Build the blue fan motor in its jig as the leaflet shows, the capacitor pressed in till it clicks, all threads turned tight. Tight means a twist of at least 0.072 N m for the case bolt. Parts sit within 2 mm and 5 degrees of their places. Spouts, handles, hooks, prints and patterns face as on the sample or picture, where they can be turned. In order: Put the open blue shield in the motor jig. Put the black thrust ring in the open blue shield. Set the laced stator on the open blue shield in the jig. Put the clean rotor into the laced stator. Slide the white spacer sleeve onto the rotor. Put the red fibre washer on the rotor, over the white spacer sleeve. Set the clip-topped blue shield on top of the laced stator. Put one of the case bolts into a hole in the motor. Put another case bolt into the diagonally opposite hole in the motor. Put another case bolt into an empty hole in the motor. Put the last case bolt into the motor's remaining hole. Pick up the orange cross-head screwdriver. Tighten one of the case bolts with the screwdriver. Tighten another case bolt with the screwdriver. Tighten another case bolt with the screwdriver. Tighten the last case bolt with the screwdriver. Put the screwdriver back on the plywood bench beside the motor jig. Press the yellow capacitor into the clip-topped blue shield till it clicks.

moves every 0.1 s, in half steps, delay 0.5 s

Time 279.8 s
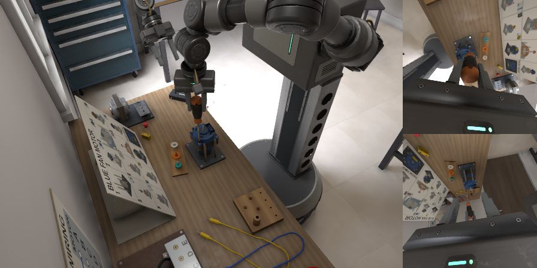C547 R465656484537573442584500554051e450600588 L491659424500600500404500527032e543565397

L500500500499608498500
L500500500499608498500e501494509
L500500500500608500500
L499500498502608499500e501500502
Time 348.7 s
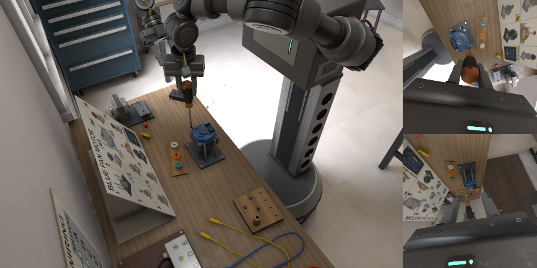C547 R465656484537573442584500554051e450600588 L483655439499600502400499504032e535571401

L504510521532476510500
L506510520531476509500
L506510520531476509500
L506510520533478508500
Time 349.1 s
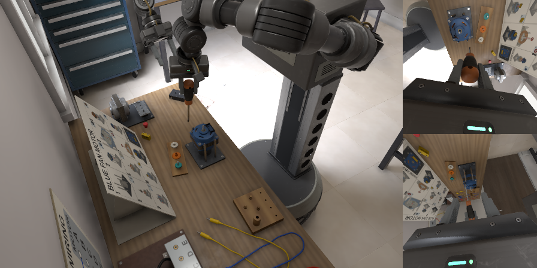C547 R465656484537573442584500554051e450600588 L484656442488598518402491483032e539580387

R503500498 L504508518534478505500
R511500484 L503508517533480503500
R522498467 L503508517533482503500
R536496444 L506506513525486503500
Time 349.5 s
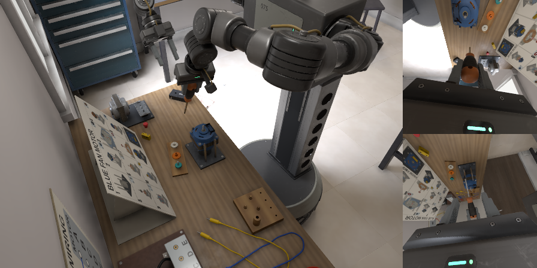C547 R465656484537573442584500554051e450600588 L485659446476590536408490463032e545591375

R548496425 L504502507518490503500
R552496418e481478410 L502500503
R552500420
R542514436
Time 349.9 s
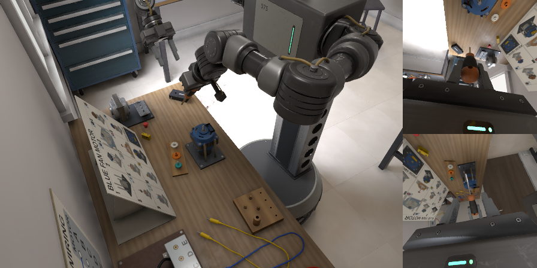C547 R467656482537573442584500554051e449599584 L486661450467579551415498448032e550604366

R535530450
R527538460
R523542465
R520536471
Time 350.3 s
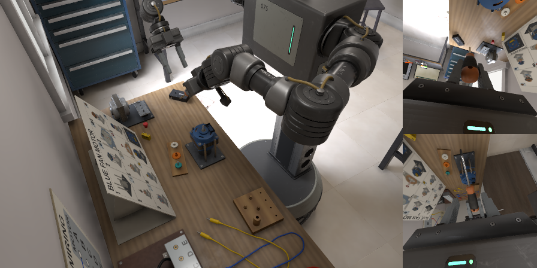C547 R476655467537573442584500554051e445595568 L486662451462573557418503443032e552608364

R514526477
R509514487
hold
hold
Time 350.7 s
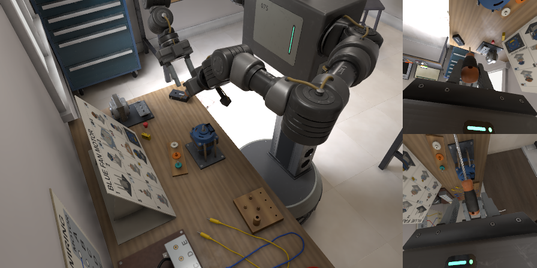C547 R483662456537573442584500554051e443599555 L486662451463573557418503443032e552608364

R501500502500500500476
hold
hold
hold
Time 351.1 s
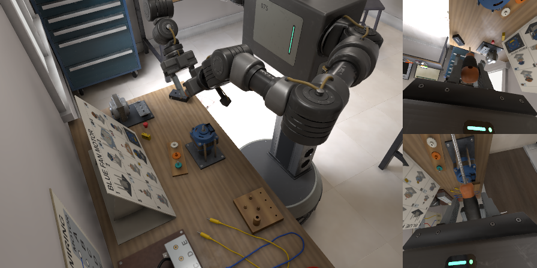C547 R485667452537573442584500554051e442601551 L486662451463573557418503443032e552608364

hold
hold
hold
R500500500500500500495
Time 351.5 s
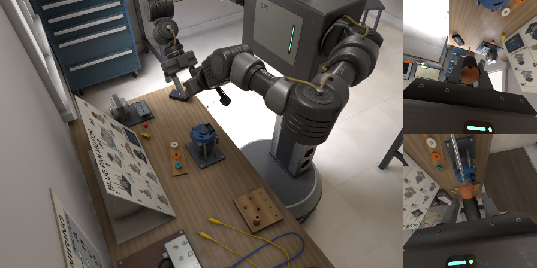C547 R485667452537573442584500554041e442601551 L486662451463573557418503443032e552608364

hold
hold
hold
hold
L500500500500500500518
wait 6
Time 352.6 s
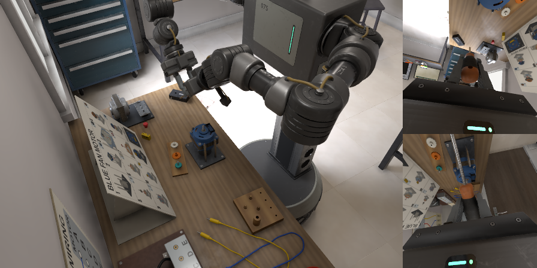C547 R485667452537573442584500554031e442602551 L486662451462573557418503443032e552608364

hold
L510486489496500498500
L521470473491500494500
L533454451485500491500e535432495
R501500502501500502500 L545452432480500487500
R502506503501496506500 L553472415476500484500
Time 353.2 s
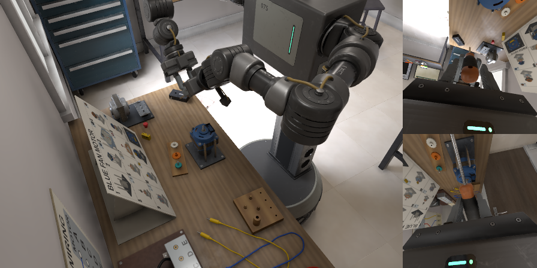C547 R485667452537573442584500554031e442602551 L486662451462573557418503443050e552608364

R504516507502490511500 L556502406475500483500
R505530511502484518500 L557524398475500483500
R504540514503478524500e504490476 L555534399478500483500e546486483
R505544516504474526500e504488469 L556540401478500483500e544490484
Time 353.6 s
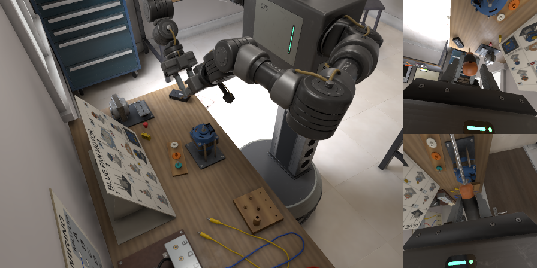C547 R485667452537573442584500554031e442602551 L491655444466579551418502443050e558597363

R508544516504474526500 L557540403476500484500e538496486
R507544519504474526500 L555538404477500486500e536494489
R507544519504472526500 L554538402476500484500e534492490
R506544517506472525500 L554536402476500484500e533484496
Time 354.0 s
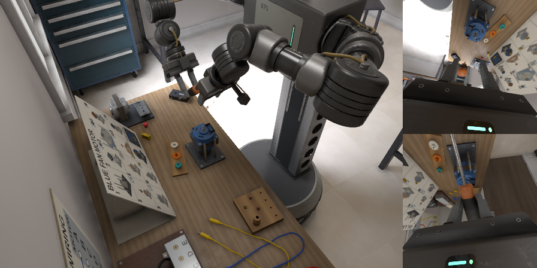C547 R486671454534577446579507561031e442601548 L502656425475590537418502442050e569592359

R506544517508472524500 L554536402476500484500e531476500
R506544517508470524500 L554534405477500486500e527474502
R506544517507470522500 L549530413480500487500e521486499
R507544519508470521500 L539524431484500489500e513496499
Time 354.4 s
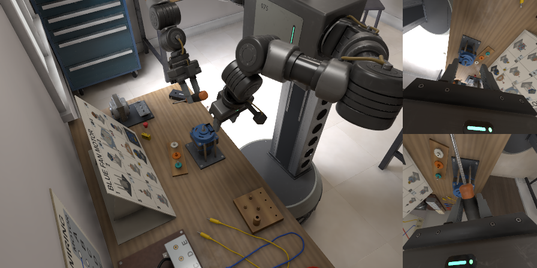C547 R487681457529584455564519575031e443600541 L513664404485596523419501442050e577591356

R507544519508470521500 L526516455489500493500
R506544517510468520500 L512508478
R506544517510468520500
R506542517509468518500 L500500500499500498500
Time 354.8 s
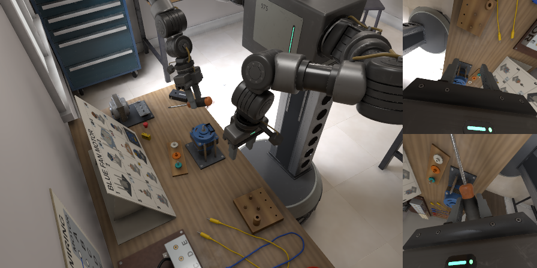C547 R489690461523591464543524587031e444600532 L524671385495600507419500442050e583587356

R504542518511468517500
R504544518512468516500
R505544516512468516500
R505544511511468514500
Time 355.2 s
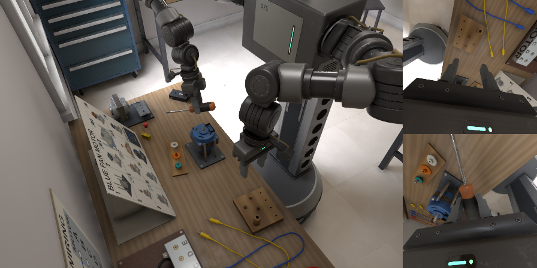C547 R490700464516595475519522596031e446602522 L529674376499600501419500442050e584587356

R502544511513468513500
R501542509512468511500e526516448
R500538507512472511500e526514451
R500528504510478508500
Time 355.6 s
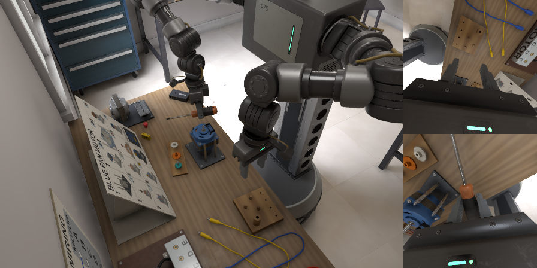C547 R491709468509598485493515599031e449606512 L529674376500600500419500442050e584587356

R499520503508484505500
R498512501
R500508500
R500504500
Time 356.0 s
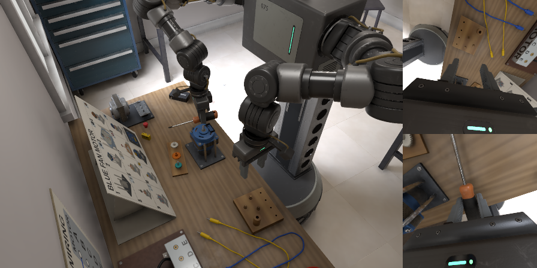C547 R491718470503600495470505595031e454610502 L529674376500600500419500442050e584587356

hold
hold
R500500500498500501512
hold
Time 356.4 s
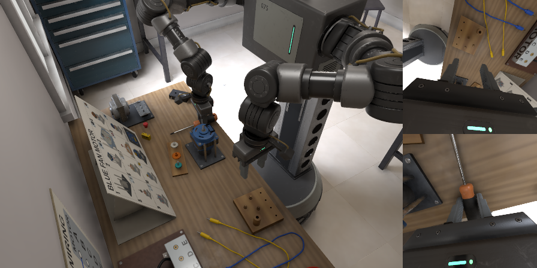C547 R491722470500600500461500592031e456612499 L529674376500600500419500442050e584587356

R501498502500500500500
hold
R500500500
hold
hold
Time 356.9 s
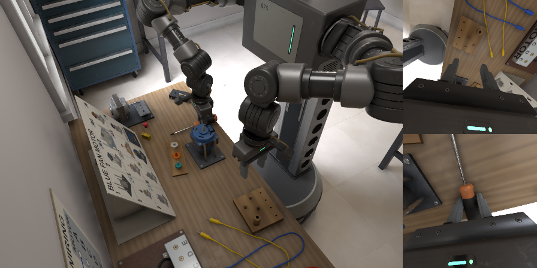C547 R491723470500600499461500592032e456612499 L529674376500600500419500442050e584587356

hold
R500476500
R498452501500502500486
R492430498500510500500
R478426495500520500500
R447444484500530500500
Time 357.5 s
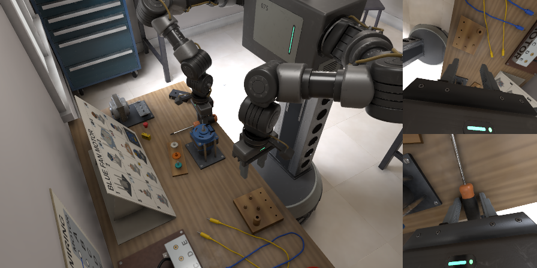C547 R491723470500600500461500592043e456612499 L529674376500600500419500442050e584587356

R420470474500536500500
R401488470500540500500e488490529
R394498467500540500500e489500521
R392500466500540500500
